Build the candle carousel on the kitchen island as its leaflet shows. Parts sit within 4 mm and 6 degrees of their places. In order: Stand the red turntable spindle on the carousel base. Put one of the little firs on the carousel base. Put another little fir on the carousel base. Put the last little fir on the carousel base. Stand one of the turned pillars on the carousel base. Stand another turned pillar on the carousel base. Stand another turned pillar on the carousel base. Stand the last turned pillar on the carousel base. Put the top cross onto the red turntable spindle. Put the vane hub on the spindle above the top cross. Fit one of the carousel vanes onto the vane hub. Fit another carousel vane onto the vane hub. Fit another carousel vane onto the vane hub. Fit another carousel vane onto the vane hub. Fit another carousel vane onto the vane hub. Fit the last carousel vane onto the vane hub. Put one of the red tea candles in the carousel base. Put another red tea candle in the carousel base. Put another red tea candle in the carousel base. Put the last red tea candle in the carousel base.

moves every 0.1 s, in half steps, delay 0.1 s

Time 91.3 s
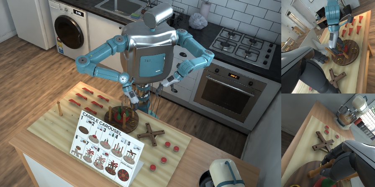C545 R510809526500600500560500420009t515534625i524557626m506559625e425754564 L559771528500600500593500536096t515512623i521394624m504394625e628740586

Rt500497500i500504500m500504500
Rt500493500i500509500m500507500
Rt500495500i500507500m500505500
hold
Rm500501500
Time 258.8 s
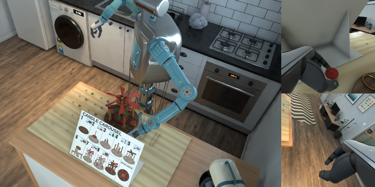C545 R432766669500600501403500478010t515529625i515565625m507544574e485717742 L494822477454577545570500572020t515478624i515430625m507456563e583740496

L447500546500566500500
L450502549500564500500
L452504550500564500500
L461508550500556500500
L469514547500540500500
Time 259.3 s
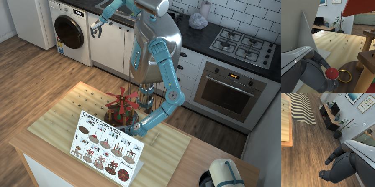C545 R432766669500600501403501478010t515529625i515565625m507544574e485717742 L483823491486577562597500522020t515478624i515430625m507456563e563743488

L480518546501522498500
L487520540500510500500
L493516528
hold
L499502502
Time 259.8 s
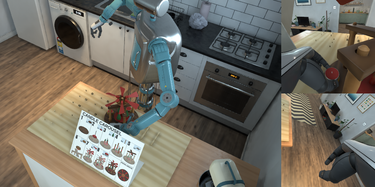C545 R432766669500600501403500478010t515529625i515565625m507544574e485717742 L480827499493577564599500512020t515478624i515430625m507456563e559748490

hold
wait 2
L499504497
L498508495502500501500
L498510495
L499512497502500501500
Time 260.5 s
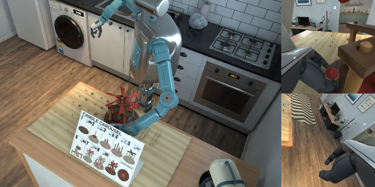C545 R432766669500600501403500478010t515529625i515565625m507544574e485717742 L480829499492576564599500512020t515478624i515430625m507456563e558750491

L500510500
hold
hold
L500496500
L502490501
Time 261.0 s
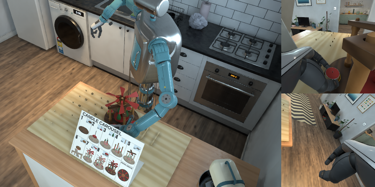C545 R432766669500600501403500478010t515529625i515565625m507544574e485717742 L479830498492576564599501512020t516478624i515430625m507456563e558751491

hold
L500496500
hold
hold
hold
L501500498504500502500
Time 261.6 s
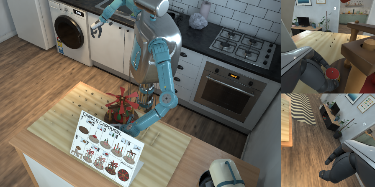C545 R432766669500600501403500478010t515529625i515565625m507544574e485717742 L480828498492576564599501512020t516478624i515430625m507456563e558749490

L499502497509500504500
L499504497511500505500
L500506500509500504500
L500508500
L499508502
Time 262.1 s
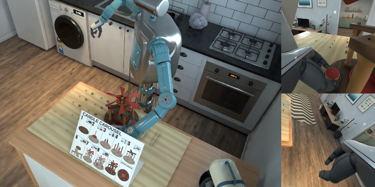C545 R432766669500600501403500478010t515529625i515565625m507544574e485717742 L479829498489571570599503512020t516478624i515430625m507456563e557754493

L500508500
hold
hold
hold
Lt499496499i500504499
Lt499500500i500501500
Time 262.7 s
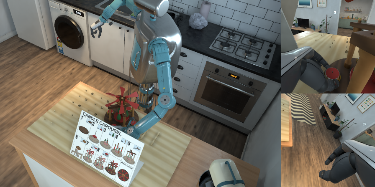C545 R432766669500600501403500478010t515529625i515565625m507544574e485717742 L479830498490571570599503512020t517478624i515430625m507456563e557754493

Lt500501500i500499500
Lt500502500i500498500
Lt500502500i500498500
Lt499503500i500497500
Lt499505500i500494500m500501504
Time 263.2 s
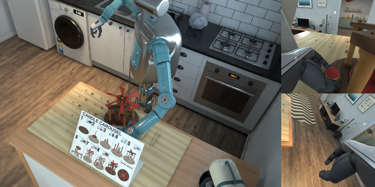C545 R432766669500600501403500478010t515529625i515565625m507544574e485717742 L479830498490571570599503512024t517480624i515428625m507456563e557754493

Lt498506500i500494500m500500506
Li500497500m500500507
Lt497504500m499500506
Lm499500505
hold
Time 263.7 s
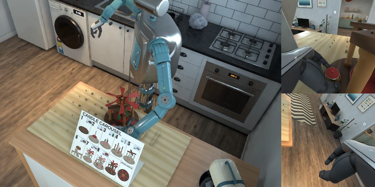C545 R432766669500600501403500478010t515529625i515565625m507544574e485717742 L479830498490571570599503512030t516485624i515423625m506456572e557754493

Lm500500502
hold
Lt497502500
L501498498m500500501
L502486486
L507470472
L521454461496502500500t500499500
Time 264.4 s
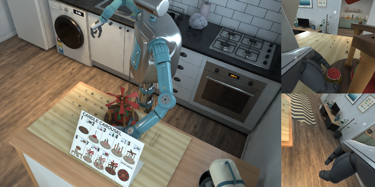C545 R432766669500600501403500478010t515529625i515565625m507544574e485717742 L480827495489571569599503512032t513486624i515423625m506456574e557752492

L535448464490504498500t501498500
L534458476489504499500
L525474490491502500500t501498500
L520482494494502499500
L520482494494502499500t501499500
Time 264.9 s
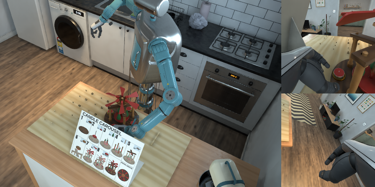C545 R432766669500600501403500478010t515529625i515565625m507544574e485717742 L488818489492577563600503509030t514484624i515423625m506456574e563739487

L520484494494502499500e502456486
L522484495494502499500e496450485
L520482494494502499500e492448485
L521480499496504500500e475434482
L522482500496504500500e440416478
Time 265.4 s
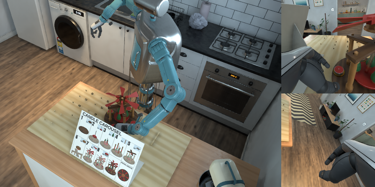C545 R432766669500600501403501478010t515529625i515565625m507544574e485717742 L493814488493580559600503507029t515484624i515423625m506456574e561725483

Re499498502 L522482500492504498500e425412482
Re499500502 L528478498490502498500e437420492
L535472497489502499500e460428501
L539470497487504498500e470440503
L538472498487504498500e477444507
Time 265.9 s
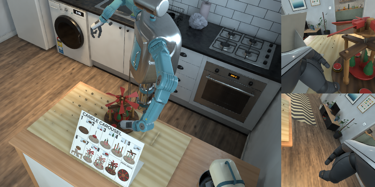C545 R432765669500600501403500478010t515529625i515565625m507544574e485717742 L501808487496586551600502504029t515484624i515423625m506456574e547704481

L545468499487504498500e480442510
L569450504480508499500
L591432513471510500500
L602424518468510498500
L603424525470510499500
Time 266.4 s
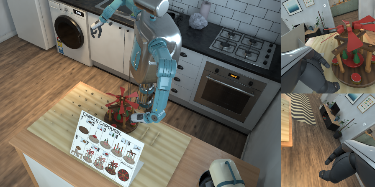C545 R432765669500600501403500478010t515529625i515565625m507544574e485717742 L521794488499595532600502498029t515484624i515423625m506456574e546682487

L600424528469512501500
L594426529469512501500e512420554
L588428529473512501500e497432552
L576436527478510500500e498446546
L555454520482508500500e503462535
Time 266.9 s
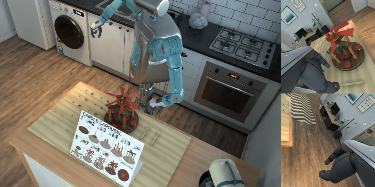C545 R432765669500600501403500478010t515529625i515565625m507544574e485717742 L546773495500600503599501488029t515484624i515423625m506456574e549662501

L536472513489506499500
L517488506
hold
hold
L500500500
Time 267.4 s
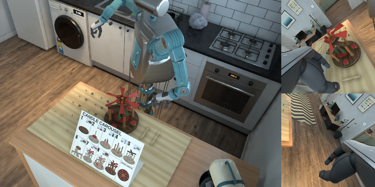C545 R432766669500600501403501478010t515529625i515565625m507544574e485717742 L549771496500600500599500486029t515484624i515423625m506456574e549659504

hold
hold
hold
hold
hold
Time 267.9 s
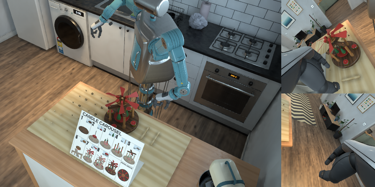C545 R432766669500600501403500478010t515529625i515565625m507544574e485717742 L549771496500600500599500486029t515484624i515423625m506456574e549659504

hold
hold
hold
hold
hold
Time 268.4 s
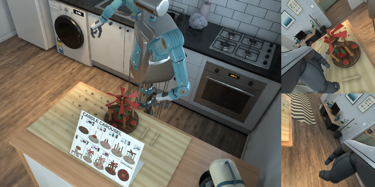C545 R432766669500600501403500478010t515529625i515565625m507544574e485717742 L549771496500600500599500486029t515484624i515423625m506456574e549659504

done
